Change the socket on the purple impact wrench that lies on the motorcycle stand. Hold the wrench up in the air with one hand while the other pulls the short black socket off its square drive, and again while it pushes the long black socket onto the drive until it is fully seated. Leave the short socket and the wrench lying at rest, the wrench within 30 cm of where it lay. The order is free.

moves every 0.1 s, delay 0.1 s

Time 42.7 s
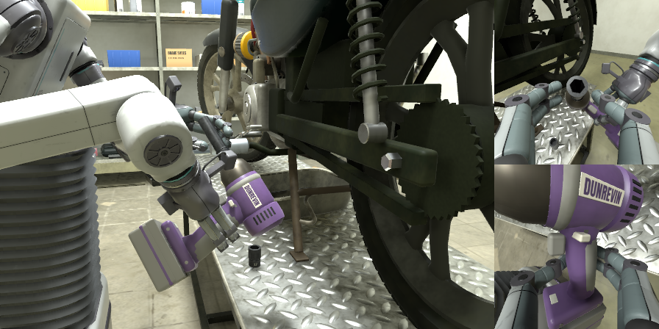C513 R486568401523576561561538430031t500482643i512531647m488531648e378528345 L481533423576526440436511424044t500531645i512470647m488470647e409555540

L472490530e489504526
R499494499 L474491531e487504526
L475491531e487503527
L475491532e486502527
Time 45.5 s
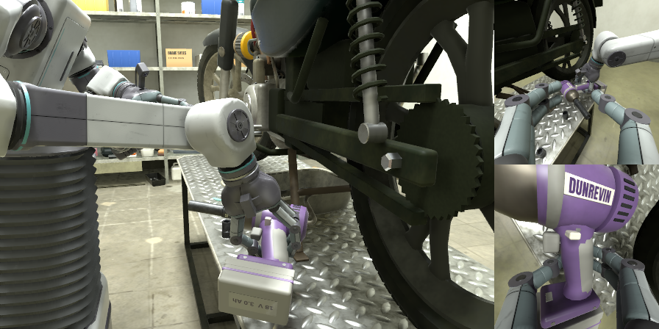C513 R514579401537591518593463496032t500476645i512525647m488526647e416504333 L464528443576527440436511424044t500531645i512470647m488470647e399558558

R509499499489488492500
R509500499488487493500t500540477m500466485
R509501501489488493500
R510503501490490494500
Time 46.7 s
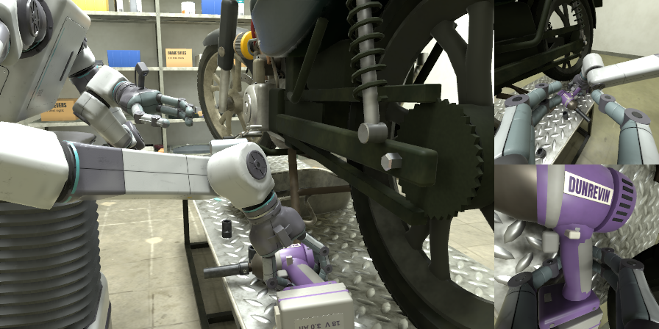C513 R526594401548587509584452526031t500476644i512525647m488525647e421521342 L464528443576526440436511424044t500531645i512470647m488470647e399558558

hold
Rt500538478i500466484
R498502501500500499500t500530486i500473490m500473490
Rt500511497i500490498m500490498
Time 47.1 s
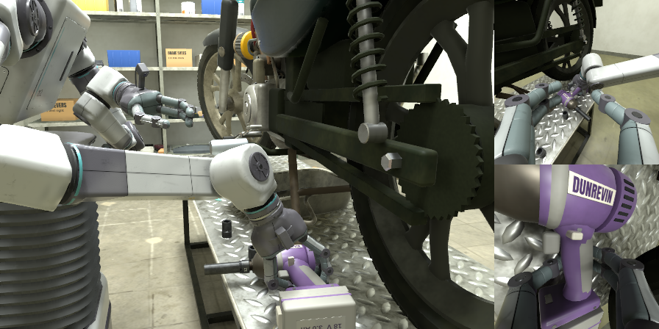C513 R526595401547588509584452526031t500477644i512525647m488525647e421522342 L464528443576527440436511424044t500531645i512470647m488470647e399558558

Rt500499500i500501500m500501500
Rt500499500
Rt500499500i500502500m500502500
Rt500498500i500502500m500502500
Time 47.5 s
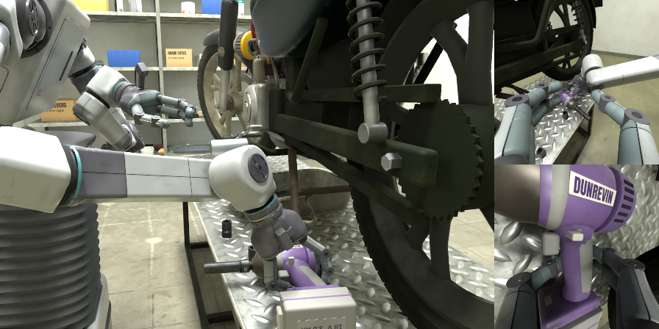C513 R526595401548587509583451526035t500474644i512527647m488527647e421522343 L464528443576527440436511424044t500531645i512470647m488470647e399558558

Rt500494500i500506499m500505499
Rt500488501i500512499m500511499
Rt500488501
Rt500490501
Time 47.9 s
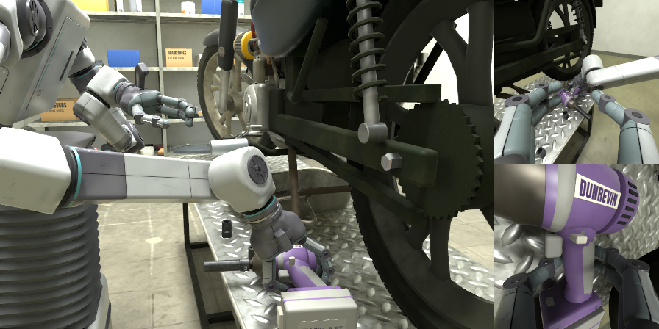C513 R526595402548587509584452526050t500468645i512535647m488535647e421522343 L464528443576526440436511424044t500531645i512470647m488470647e399558558

Rt500491501i500502500
Rt500491500
Rt500490500
Rt500490501
R497499499t500490501
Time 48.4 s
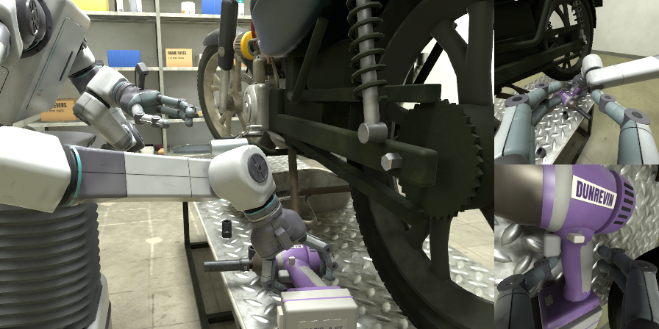C513 R526595402548587509583451526059t500463645i512539646m488539646e421522343 L464528443576526440436511424044t500531645i512470647m488470647e399558558

R491490498t500490501
R486480497t500490501
R484471497t500497500
R484469497t500504500
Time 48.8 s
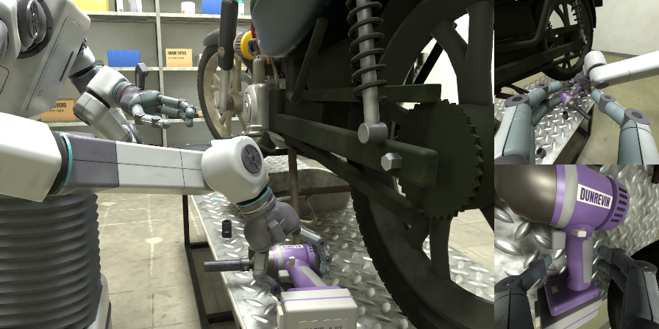C513 R521587400548587509584452526068t500454646i512539646m488539646e420514338 L464528443576526440436511424044t500531645i512470647m488470647e399558558

R483471496t500506500
R482473496t500505500
R483478498e500464491
R485482499e490491496
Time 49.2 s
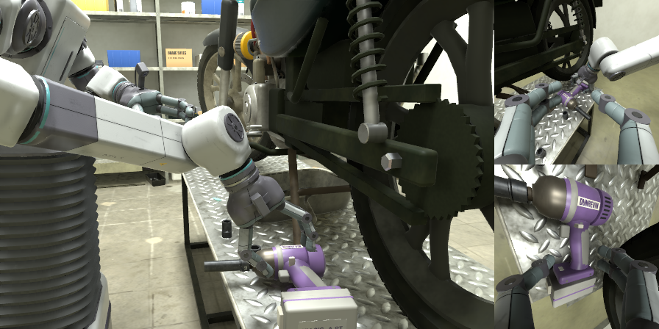C513 R516578399548587509583451526062t500459646i512539646m488539646e420497333 L464528443576526440436511424044t500531645i512470647m488470647e399558558

R486485498
R490486497
R494492498
hold
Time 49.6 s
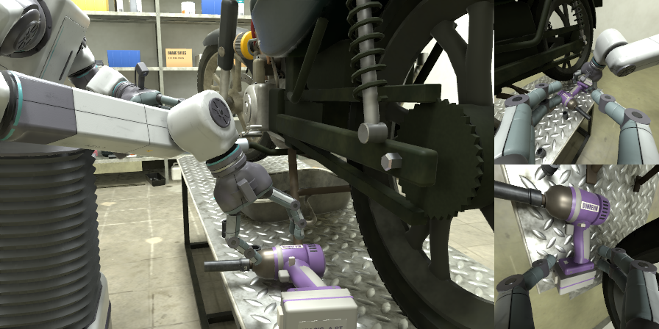C513 R512574398548587509584452526062t500459646i512539646m488539646e412502332 L464528443576526440436511424044t500531645i512470647m488470647e399557558

hold
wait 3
R499497499
hold
hold
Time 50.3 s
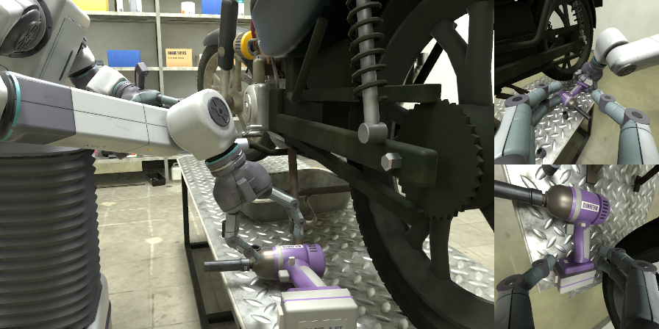C513 R512574398548587509584452526062t500459646i512539646m488539646e412502332 L464528443576526440436511424044t500531645i512470647m488470647e399557558

hold
hold
hold
hold
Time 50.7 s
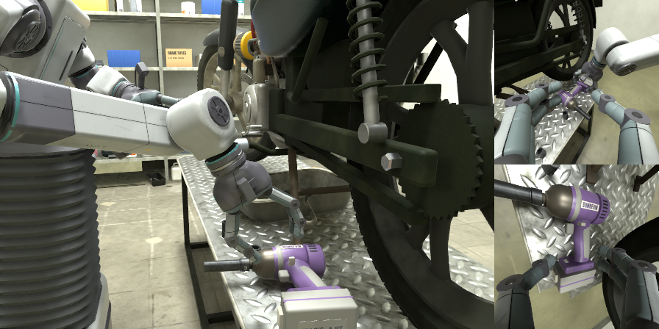C513 R512574398548587509584452526062t500459646i512539646m488539646e412502332 L464528443576526440436511424044t500531645i512470647m488470647e399557558

hold
hold
hold
hold
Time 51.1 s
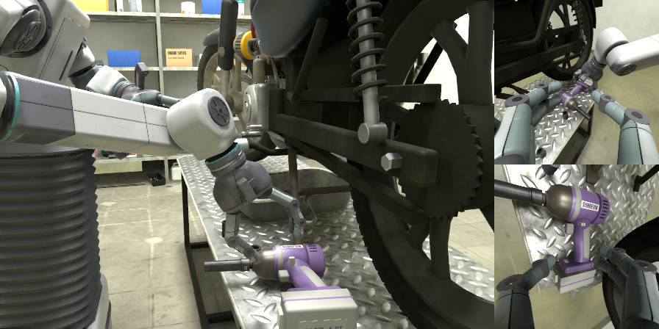C513 R512574398548587509584452526062t500459646i512539646m488539646e412502332 L464528443576526440436511424044t500531645i512470647m488470647e399557558

done
